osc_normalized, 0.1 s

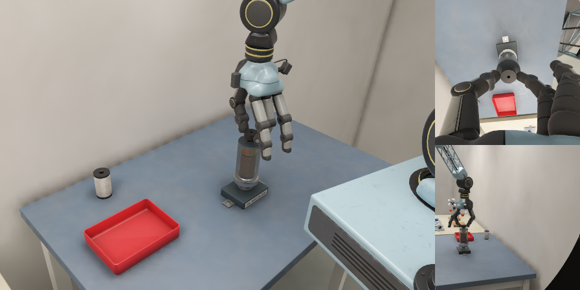R 472 150 997, -1 0 -100, -100 -8 1, 31, tips 0 -27 176, 30 94 176, 0 28 179, -30 95 177. Camera -181 629 1453, 73 -43 -53, -48 -87 5

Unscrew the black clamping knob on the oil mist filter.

[-0.002, -0.004, -0.001, -0.002, 0.002, -0.283, 0.57, 0.000, -0.007, 0.000, 0.000, 0.012, -0.006, 0.000, 0.007, -0.004, 0.000, 0.013, -0.007]
